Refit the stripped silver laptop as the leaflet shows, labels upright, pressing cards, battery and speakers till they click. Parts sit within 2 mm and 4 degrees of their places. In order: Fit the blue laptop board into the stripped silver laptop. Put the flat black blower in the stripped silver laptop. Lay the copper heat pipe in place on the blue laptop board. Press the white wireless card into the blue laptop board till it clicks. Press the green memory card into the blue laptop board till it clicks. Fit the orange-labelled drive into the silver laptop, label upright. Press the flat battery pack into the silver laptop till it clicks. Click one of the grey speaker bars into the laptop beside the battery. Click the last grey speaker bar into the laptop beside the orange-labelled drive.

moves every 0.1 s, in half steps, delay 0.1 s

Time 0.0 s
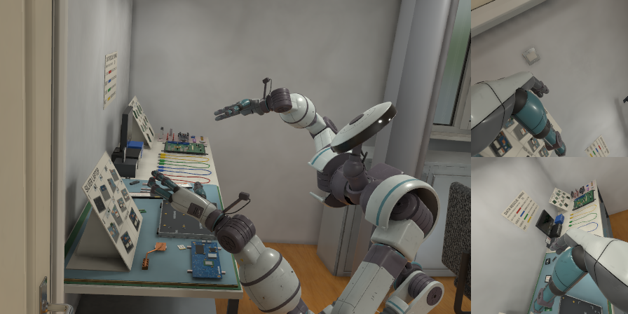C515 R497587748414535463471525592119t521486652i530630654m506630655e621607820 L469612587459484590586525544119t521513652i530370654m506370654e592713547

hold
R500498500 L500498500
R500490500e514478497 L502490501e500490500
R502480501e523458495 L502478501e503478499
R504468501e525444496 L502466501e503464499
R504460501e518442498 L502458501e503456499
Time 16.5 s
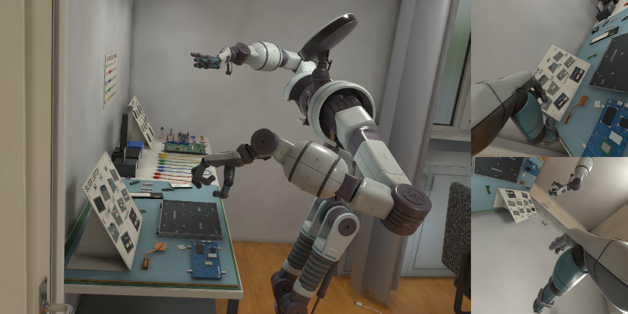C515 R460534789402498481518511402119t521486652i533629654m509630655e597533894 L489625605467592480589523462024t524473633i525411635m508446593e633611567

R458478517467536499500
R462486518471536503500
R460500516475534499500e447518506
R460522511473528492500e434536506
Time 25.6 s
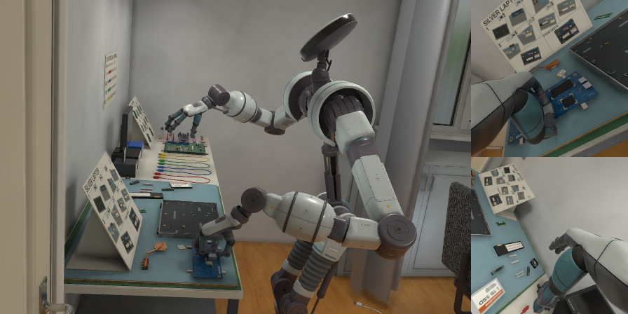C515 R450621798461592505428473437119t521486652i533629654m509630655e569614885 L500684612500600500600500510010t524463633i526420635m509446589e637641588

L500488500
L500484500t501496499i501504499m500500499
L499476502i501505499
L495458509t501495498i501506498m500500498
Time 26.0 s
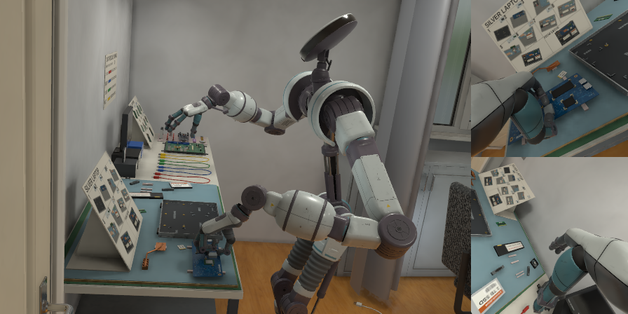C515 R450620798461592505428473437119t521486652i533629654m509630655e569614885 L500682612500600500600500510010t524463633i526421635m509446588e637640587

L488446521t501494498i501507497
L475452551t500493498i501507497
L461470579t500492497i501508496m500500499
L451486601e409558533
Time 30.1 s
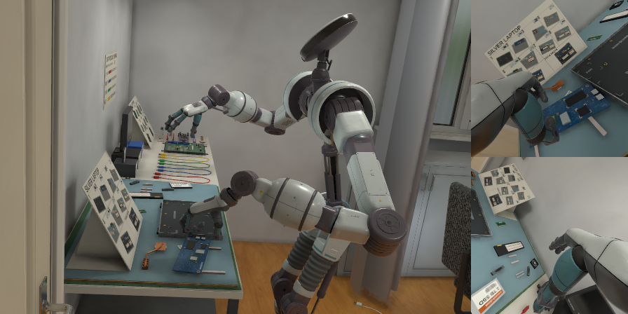C515 R450620798461592505428472437119t521486652i533629654m509630655e569614885 L488669613494600498600506493024t524473633i525411635m509446593e625633578

L504512482503502492500
L503506492
hold
L500500500
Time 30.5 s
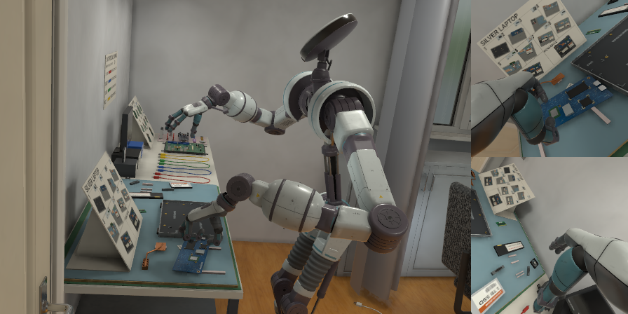C515 R450620798461592505428473437119t521486652i533629654m509630655e569614885 L489672608500600500600500491024t524473633i525411635m509446593e624630576

hold
hold
L499506508
L500514517
L501526532
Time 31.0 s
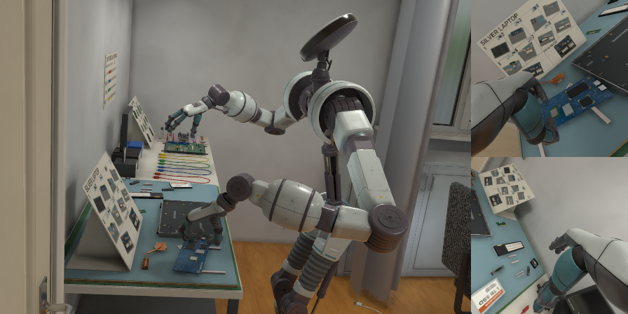C515 R450620798461592505428473437119t521486652i533629654m509630655e569614885 L489672609500600500600500491024t524473633i525411635m509446593e624630576

L502534541
L503540539
L503540527
L502534513
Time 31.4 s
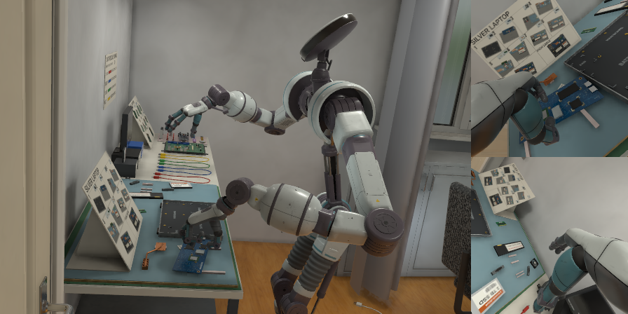C515 R450621798461592505428473437119t521486652i533629654m509630655e569614885 L489678616500600500600500491024t524473633i525411635m509446593e624635580

L502526505
L500516500
L500512500
L500508500
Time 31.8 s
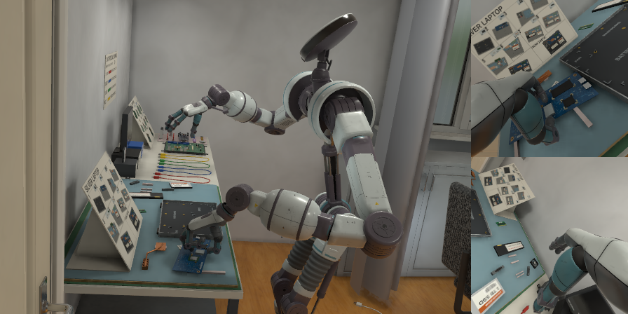C515 R450620798461592505428473437119t521486652i533629654m509630655e569614885 L489684617500600500600500491024t524473633i525411635m509446593e625638582

L500504500
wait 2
L500504500
hold
Li500500501
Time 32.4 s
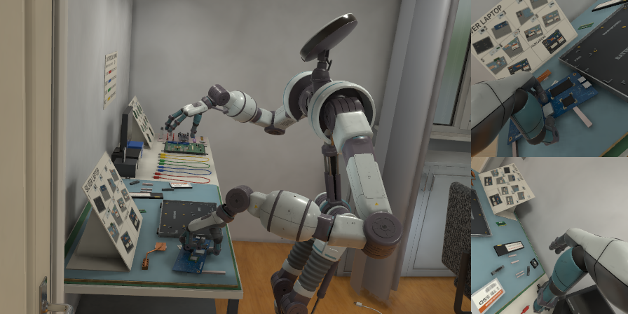C515 R450620798461592505428473437119t521486652i533629654m509630655e569614885 L489685618500600500600500491024t524473633i525411634m509446593e625638582

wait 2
Lt500497500i500503501
Lt500495500i500504501
Li500505500
Lt500497500i500505500
Li500505500
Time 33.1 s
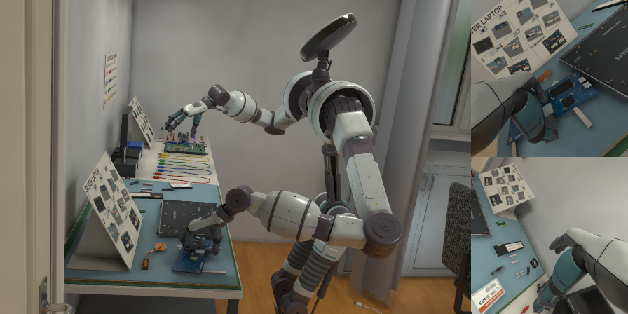C515 R450621798461592505428473437119t521486652i533629654m509630655e569614885 L489684618500600500600500491018t524469633i525414635m509446593e625638582

Lt500499500i500504501
L501504498t500498500i500504501
Lt500497500i500499501
Lt500496500
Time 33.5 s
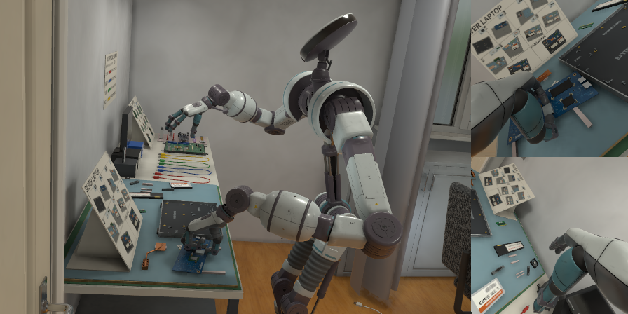C515 R450620798461592505428473437119t521486652i533629654m509630655e569614885 L489684618500600500600500491014t524466633i526419635m509446593e625638582

hold
Lt500499499i500503500
L500504500t501494497i501509497m500500497
Lt501487494i502515494m500501496
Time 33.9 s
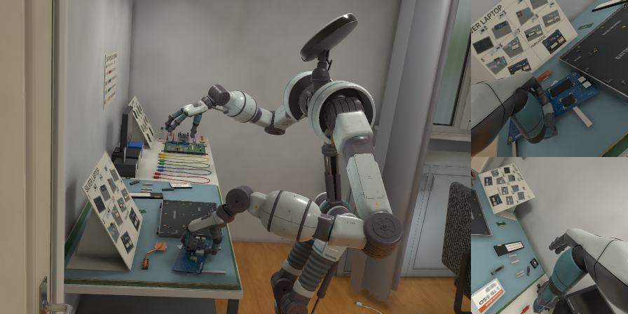C515 R450620798461592505428473437119t521486652i533629654m509630655e569614885 L489685617500600500600500491011t524464633i526419635m509446592e625638582

Lt502485494i503515494m500500496
Li503516493m500500496
Lt502484493m500500496
Lm500500496
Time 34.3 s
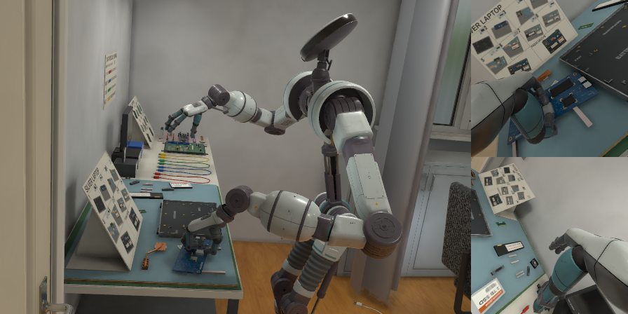C515 R450620798461592505428473437119t521486652i533629654m509630655e569614885 L489685617500600500600500491010t525463633i526420635m509446587e625638582

Lm500500496
hold
Lm500500496
L503500499
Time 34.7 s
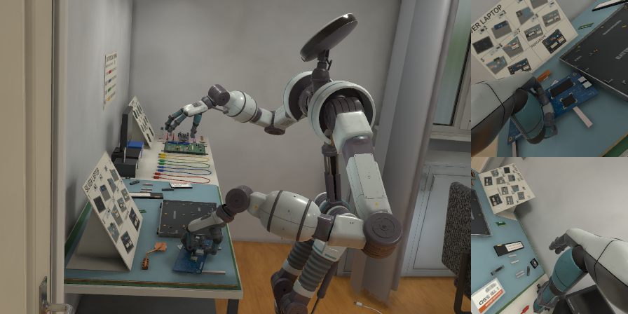C515 R450620798461592505428473437119t521486652i533629654m509630655e569614885 L489685617500600500600500491010t525463633i526420635m509446582e625638582

L501496498
L501494496m500498498
L499490496
L502486494
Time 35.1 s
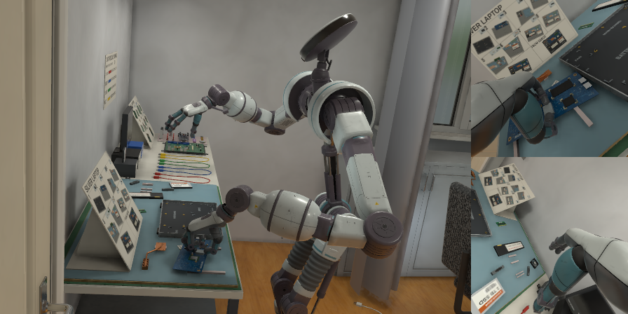C515 R450620798461592505428473437119t521486652i533629654m509630655e569614885 L489684617500600500600500491010t525463633i526420635m509444579e625638582

L499480496
L501478498
L500476500
L500478500
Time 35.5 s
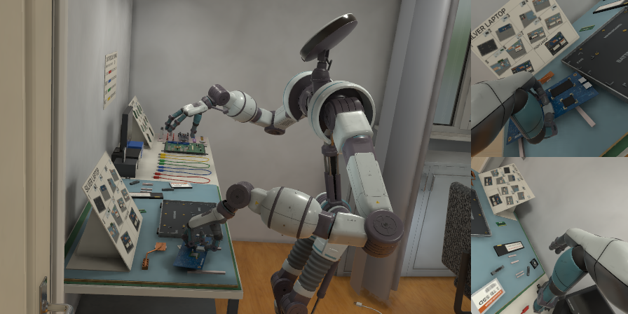C515 R450620798461592505428472437119t521486652i533629654m509630655e569614885 L489680616500600500600500491010t525463633i526420635m509444578e625636580

L498482499
hold
hold
hold
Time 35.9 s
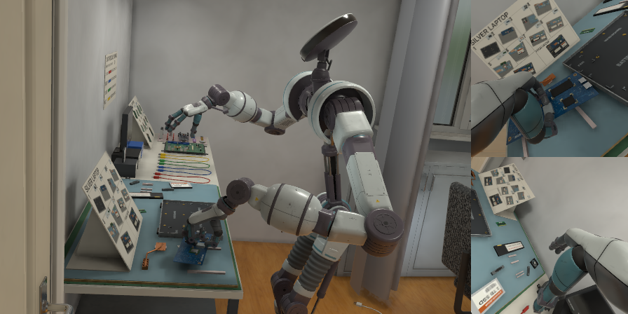C515 R450620798461592505428473437119t521486652i533629654m509630655e569614885 L489677616500600500600500491010t525463633i526420635m509444578e624635579

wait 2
L502490501
L501480503500498500500
L494466517
L487462538500498500500
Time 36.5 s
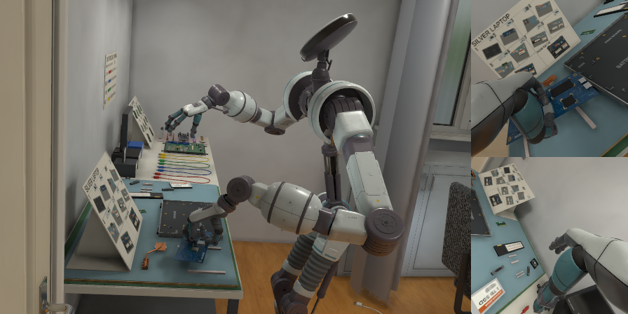C515 R450620798461592505428473437119t521486652i533629654m509630655e569614885 L489675616500600500600500492010t525463633i526420635m509444578e624634579

L476470568500496500500
L467484592500492500500
L460496613500492500500
L457498619500492500500
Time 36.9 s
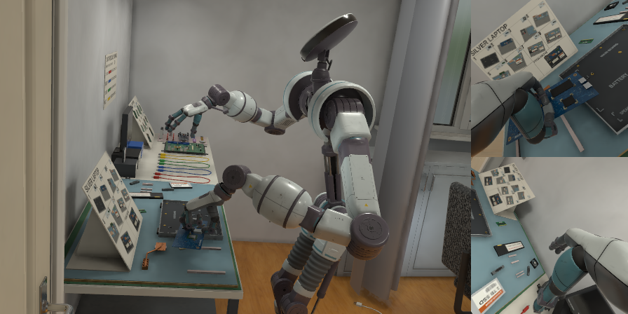C515 R450620798461592505427473437119t521486652i533629654m509630655e569614885 L484670631500600500600500496010t525463633i526420635m509444578e615640582

L459500621502490501500
L459498619502490501500
L459500619502490501500
L460500617500490500500
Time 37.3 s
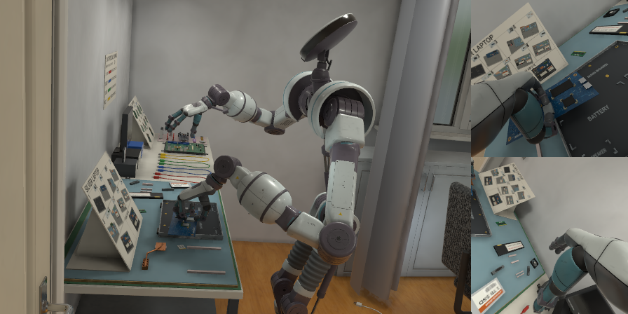C515 R450620798461592505427473437119t521486652i533629654m509630655e569614885 L476670655500600501600500502010t525463633i526420635m509444578e597655597

L462500612500492500500
L465500602500494500500
L472504585502496501500
L478512568502496501500
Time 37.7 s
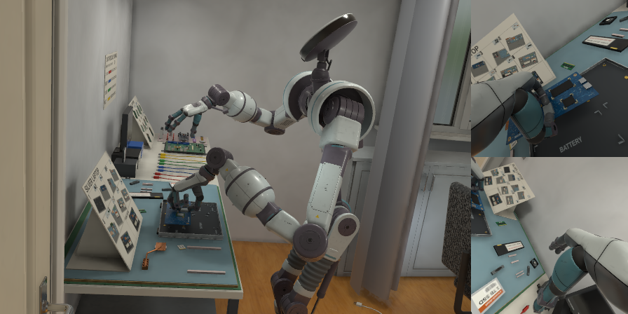C515 R450621798461592505427473437119t521486652i533629654m509630655e569614885 L469670676501600502600499508010t525463633i526420635m509444578e581664614

L486520546
L492526527
L497524509
L499518502
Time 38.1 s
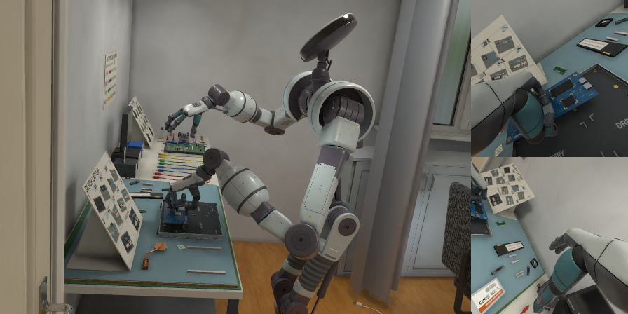C515 R450621798461592505428473437119t521486652i533629654m509630655e569614885 L466674685500600502600499509010t525463633i526420635m509444578e576668623

hold
L500504500
hold
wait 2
L499500508
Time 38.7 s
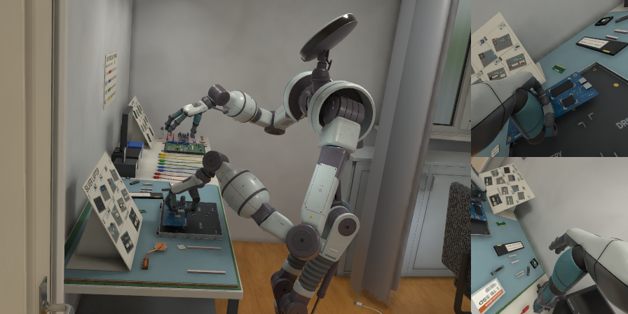C515 R450620798461592505428473437119t521486652i533629654m509630655e569614885 L466676685500600502600500509010t525463633i526420635m509444578e577668623

L499500521
L495500538
L494500553502498501500
L491502561
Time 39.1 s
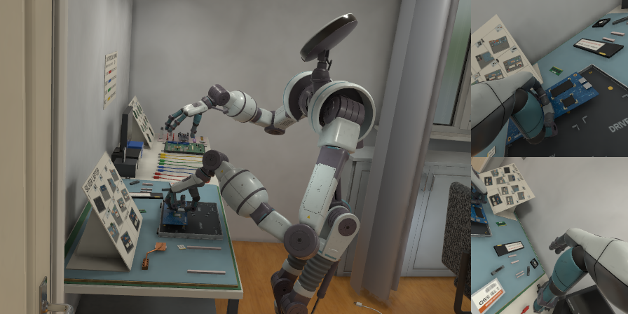C515 R450620798461592505428473437119t521486652i533629654m509630655e569614885 L465676690500600503600500509010t525463633i526420635m509444578e575669626

L492508557
L495516538
L497522520
L500522506
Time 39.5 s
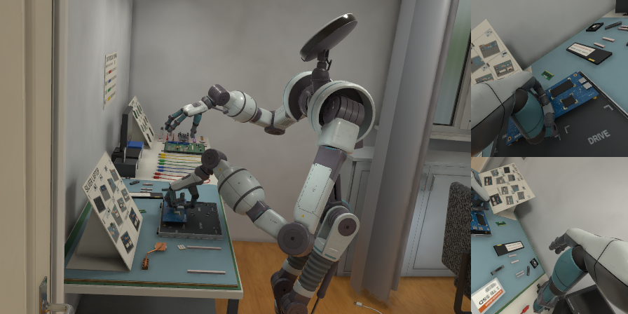C515 R450621798461592505428473437119t521486652i533629654m509630655e569614885 L464679700500600503599500510010t525463633i526420635m509444578e572671634

L500516500
hold
hold
hold
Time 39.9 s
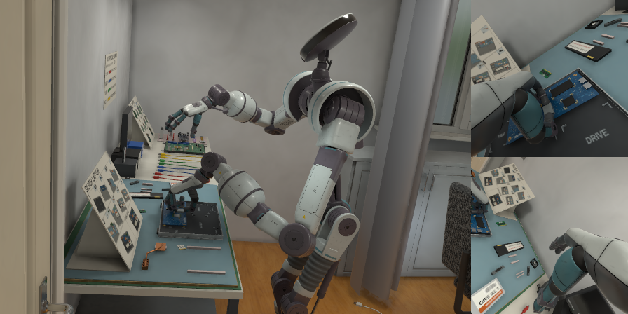C515 R450620798461592505428473437119t521486652i533629654m509630655e569614885 L464681700500600503599500510010t525463633i526420635m509444578e573672634

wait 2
L500504500
L499508502
L499512502
L500510500
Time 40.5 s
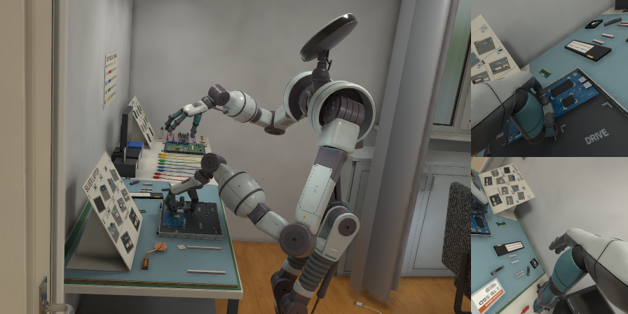C515 R450621798461592505428473437119t521486652i533629654m509630655e569614885 L464682700500600503599500510011t524463633i526420635m509444578e574672634

hold
L500504500
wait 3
L500502500
L500500500t501488495i502513494
Lt500496498i500505498
Lt500501500i500499500
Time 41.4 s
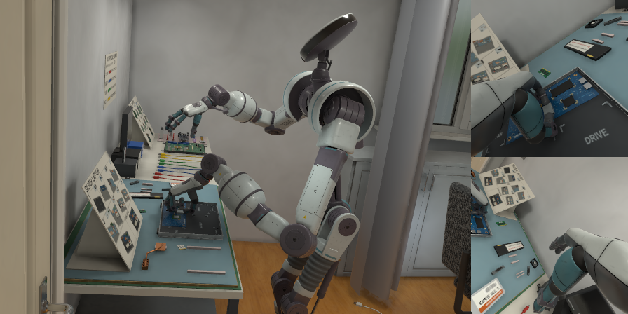C515 R450621798461592505428473437119t521486652i533629654m509630655e569614885 L464683700500600503599500510011t524463633i526420635m509444578e574672634

hold
Lt500501500
Lt500501500i500499500
Lt500504501i499497500
L500500500500502500500t500507501i499492500m500501504
Lt500507501i499491500m500501507
Lt500504499i499492500m500500507
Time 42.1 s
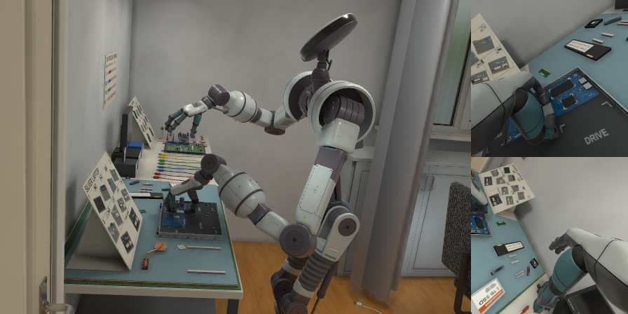C515 R450620798461592505428473437119t521486652i533629654m509630655e569614885 L464683700500600503600500510018t524468634i525416635m509444579e574672634

Lm500500507
Lm500500506
Lm500501506
L500496500i500500501
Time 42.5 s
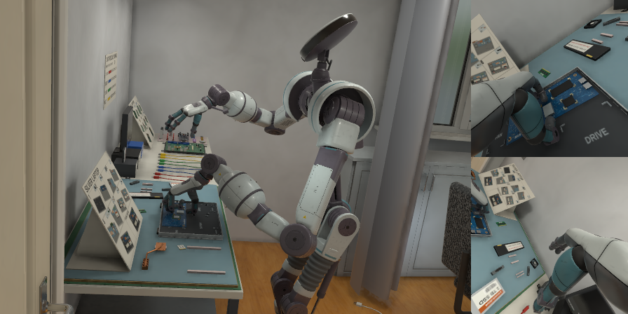C515 R450620798461592505428473437119t521486652i533629654m509630655e569614885 L464683700500600503600500509025t524472633i525408635m509445589e574672634

L500492500i500501500
L500484500i500502500
L501476498i500503500
L500462487e483490488
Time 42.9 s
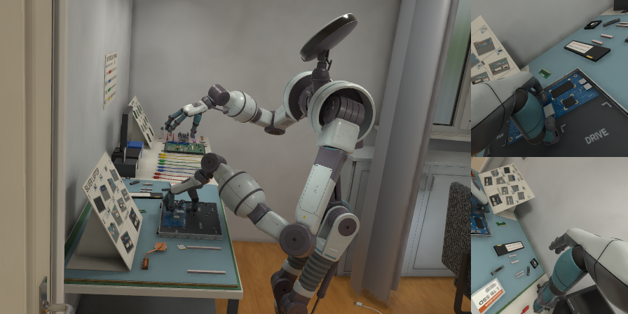C515 R450620798461592505428473437119t521486652i533629654m509630655e569614885 L464682700500600503600500509025t524473633i525409635m509446592e574672634

L501454475e484486479
L503458463e490486473
L505472462
L503484467
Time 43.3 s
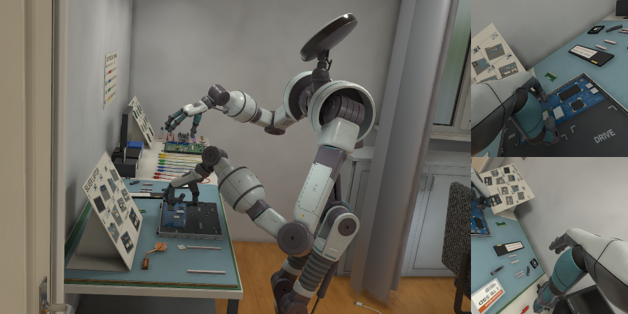C515 R450620798461592505428472437119t521486652i533629654m509630655e569614885 L464673696499600503600500509024t524473633i525411635m509446592e571670631

L501488479
hold
hold
L500500500
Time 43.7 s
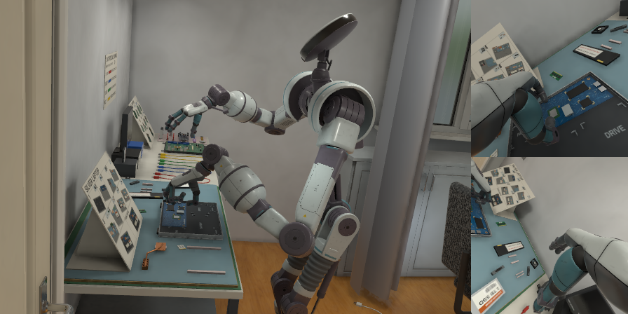C515 R450620798461592505428473437119t521486652i533629654m509630655e569614885 L465671691500600503600500509024t524473633i525411635m509446592e572669628

hold
hold
R490504499t500503501i500494501m500497500 L501496490499500502500
R480512497499502502500t500506501i500490501m500493500 L506492479499500504500
R460522494499504504500t500509501i500489500m500490500 L509484457499502508500
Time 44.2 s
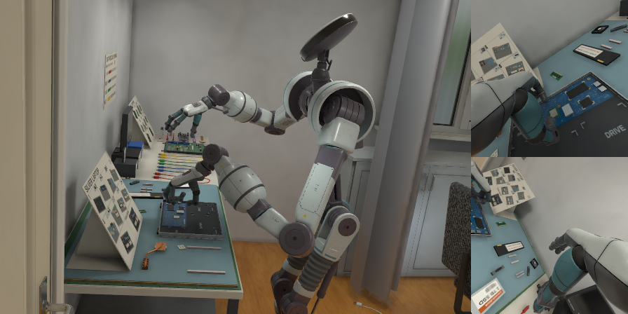C515 R450621798461592505428473437119t521487652i533627654m509630654e568614885 L465671691499600503600500509024t524473633i525411635m509446592e572669627

R442534490497506508500t500510501i500490500m500489500 L514476437497504514500
R420544486496508511500t500510500i500490500m500490500 L520466416494504521500
R407556481493510513500t500511500i500490500m500490500 L522462402493506525500
R398564483491512507500t500510500i500490500m500490500e450588427 L525462394492508527500e593456400
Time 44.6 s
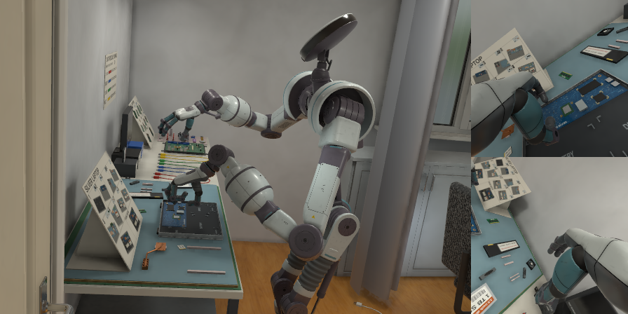C515 R438627796457590505427468440095t522499654i533613655m509616654e563621880 L467666679490600501599510507024t524473633i525411635m509446592e580666617

R398566483491514501500t500510500i500490500m500489500 L524464392490508528500e600444398
R400568483492516493500t500511500i500489500m500489500 L525468390489508526500
R404568485492516487500t500510500i500489500m500489500 L525468388487510523500
R407568486491516478500t500509500i500494500m500489500 L527470384487510519500
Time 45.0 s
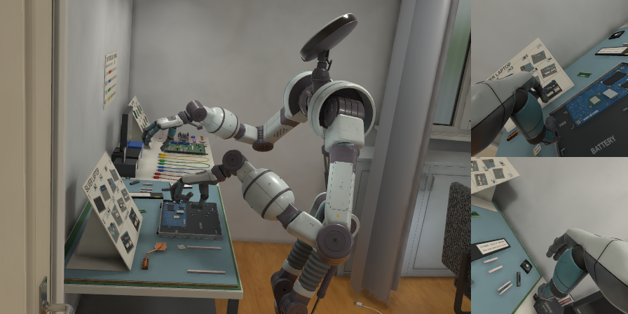C515 R418639793457590503422465449068t522512654i533599655m509603655e551636866 L471658658472596495596528501024t524473633i525411635m509446592e599656598

R411566487491516471500t500509500i500495500m500495500 L525472382486510516500
R414564486494514468500t500508500i500496500m500495500 L524476379486508510500
R419564488495512466500t500503500m500496500 L522478378485508505500
R427558489496510469500t500499500i500499500m500499500 L520480378485508499500e561366420
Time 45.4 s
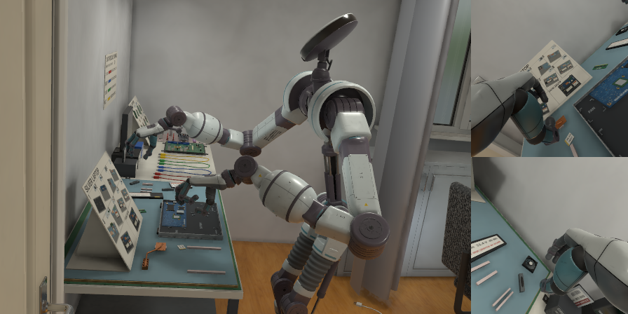C515 R401653790475597501412478459048t522524654i533591655m509593655e533640851 L476652634461591488592538491024t524473633i525411635m509446592e618637580

R435552492497510471500t500504499i500497499m500498499 L520482378487506495500e548358426
R448544492499508478500t500501500i501500500m500499500 L519486388488504492500e539368440
R458538493500506483500t500502500i500499500 L519490400491504490500e529392460
R472524496i500501500 L514490418494504494500e524416475
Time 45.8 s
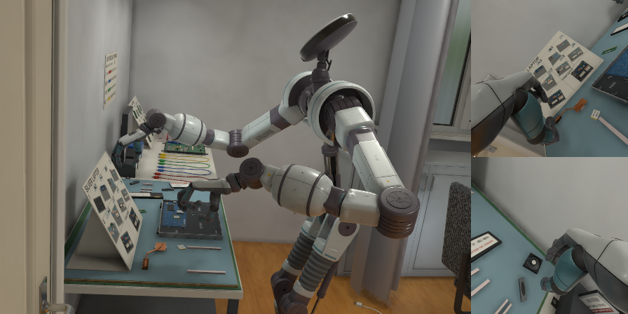C515 R389664788495600500406496465042t522526653i533588654m509590654e518638839 L480649610463591481592534483024t524473633i525411635m509446592e628610566

R484516498499502496500i500501500 L512496436496502494500e518444485
R494508500 L507496456
L506494472
R500502500 L503498486498500499500
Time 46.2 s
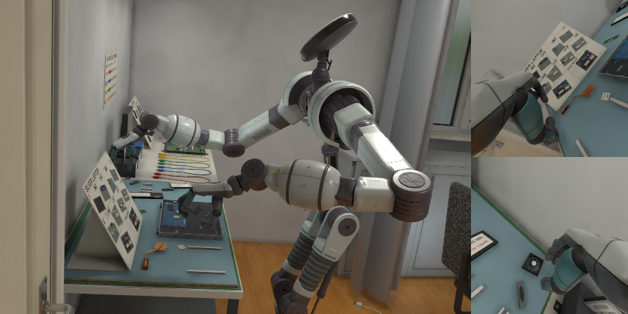C515 R385667788500600500406500467043t522526653i534589654m509590654e513636834 L482648596466592479593530480024t524473633i525411635m509446592e632598562

hold
hold
L500502500
hold
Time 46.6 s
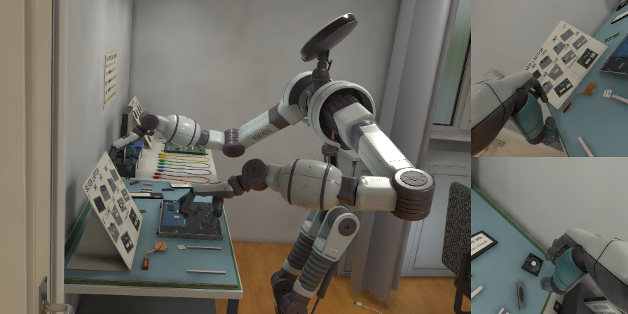C515 R385668788500600500406500467043t522526653i534589654m509590654e513637834 L482647594466592478593530480024t524473633i525411635m509446592e633597562

hold
hold
R497506490
R492512480
R488524464
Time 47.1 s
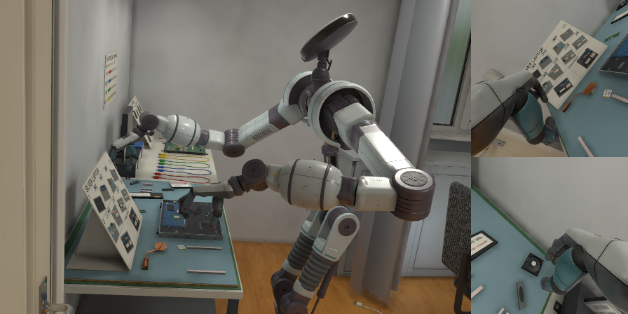C515 R384668787500600500406500467043t522526653i534589654m509590654e513637834 L482648594466591478593530480024t524473633i525411635m509446592e633597562

R484532456500498500500
R488542457
R492542469
R497536484
